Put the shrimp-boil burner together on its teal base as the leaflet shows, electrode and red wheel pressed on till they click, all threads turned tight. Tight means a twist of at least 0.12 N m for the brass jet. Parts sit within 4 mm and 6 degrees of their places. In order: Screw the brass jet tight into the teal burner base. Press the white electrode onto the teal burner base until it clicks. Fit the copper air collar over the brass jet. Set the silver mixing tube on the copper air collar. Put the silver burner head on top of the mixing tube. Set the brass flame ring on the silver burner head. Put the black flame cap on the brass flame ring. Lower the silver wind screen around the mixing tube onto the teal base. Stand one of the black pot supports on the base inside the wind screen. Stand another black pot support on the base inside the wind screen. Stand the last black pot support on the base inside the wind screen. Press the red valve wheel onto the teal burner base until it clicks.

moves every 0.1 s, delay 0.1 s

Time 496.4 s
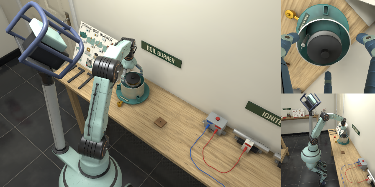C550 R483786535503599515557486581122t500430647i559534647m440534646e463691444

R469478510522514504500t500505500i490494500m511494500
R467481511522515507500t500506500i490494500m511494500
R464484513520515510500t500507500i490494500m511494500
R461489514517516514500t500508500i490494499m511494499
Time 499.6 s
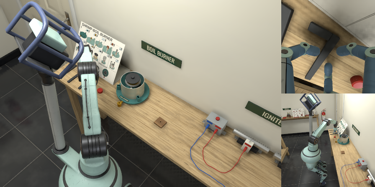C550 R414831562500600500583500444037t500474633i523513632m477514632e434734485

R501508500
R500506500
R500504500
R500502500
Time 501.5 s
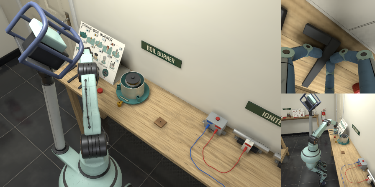C550 R414834563499600501583501444013t500479630i506509627m493509627e434736485

R501505499
Rt500525483m519481479
Ri481483476m521483475
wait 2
R500498499
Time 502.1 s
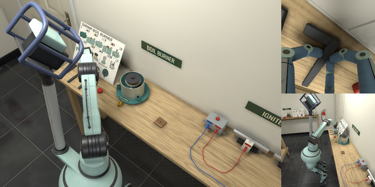C550 R414834563499600501583501444012t500480632i506509629m493509629e434736485

R500488499
R500471500502500501500t500524481
R501456499505499504500
R502447498509499507500
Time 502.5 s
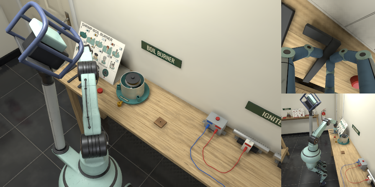C550 R414823563497600504583504444012t500481631i506509629m494509629e436728482

R502444498513499509500t500523482
R501445498515499510500t500523483i480483475
R501446498517500510500
R501446498519500510500
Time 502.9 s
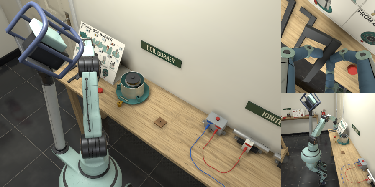C550 R414799563483595526581528449012t500481631i506509629m494509630e443707467

R502447497519501509500
R503446496520502508500
R505448495520503507500
R510450491520504505500
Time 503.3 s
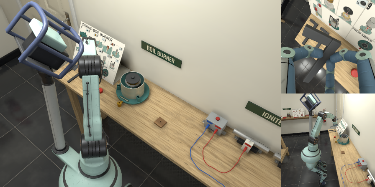C550 R415776562473580553575552459012t500481631i506509629m494509630e449693450

R517452487521506504500
R526459481520508503500
R533467477518510501500
R539478474515513499500
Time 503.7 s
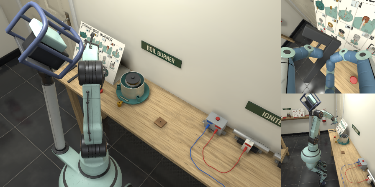C550 R426758555478560577569565469012t500481631i506510629m494509630e454684429

R542487472514514498500
R543495471512515496500m520482473
R544500471510516494500
R546502470509517492500
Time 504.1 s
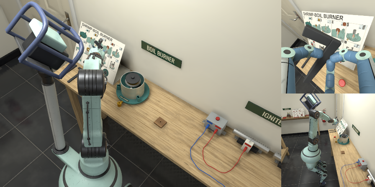C550 R444754543500544590565568467012t500481631i506510629m494509630e456680414

R545502470508517490500
R543502472507518490500
R543502472505519489500
R542502473504519488500
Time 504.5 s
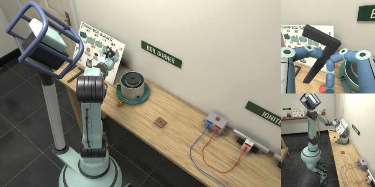C550 R465754530529532590565562457012t500481631i506510629m494510630e457680406

R542502474502519487500
R543502473501520486500
R542503474499521486500
R542506474496522486500
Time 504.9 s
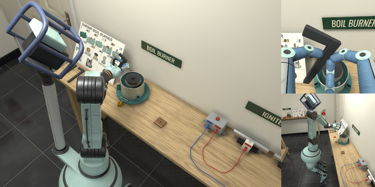C550 R484754518559521578562550439012t500481631i506510629m494510630e457680408

R541511476494522486500
R536520479491520486500
R529530484487518486500
R517542492483515486500t500522485m520482472
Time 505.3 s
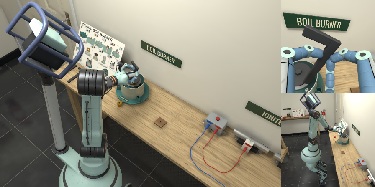C550 R501762507583514554549528417012t500481631i506510629m494509630e456682423

R505548502481511487500
R497545509485507489500
R495537511490505492500
R496524509
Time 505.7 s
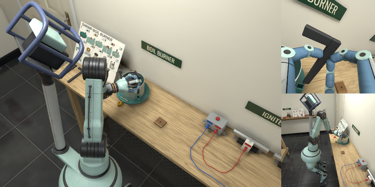C550 R502780508591509540541500409012t500481631i506509629m494509630e454694450

R497513506
R498505503500500500500
hold
hold
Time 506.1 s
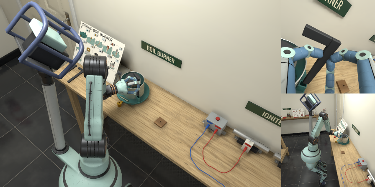C550 R501784510591509540540499408012t500481631i506509629m494509630e453697455

R500500500
R500501500
R500505500501503500500
R500509500502507498500m521482471
R499511500502508498500
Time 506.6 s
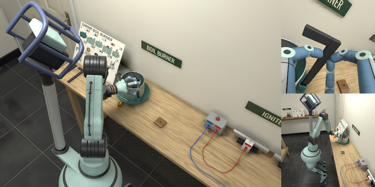C550 R501785510593508537537500407012t500481631i506509629m494509630e452700459

R499509501502507498500
R500504500
hold
hold
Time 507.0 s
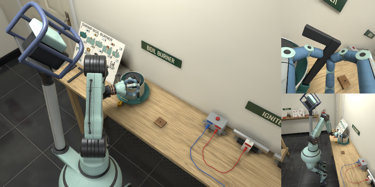C550 R501788510595505530530501404012t500481631i506509629m494509630e451703463

hold
R500500500
R500501500
R501503500
R501504500
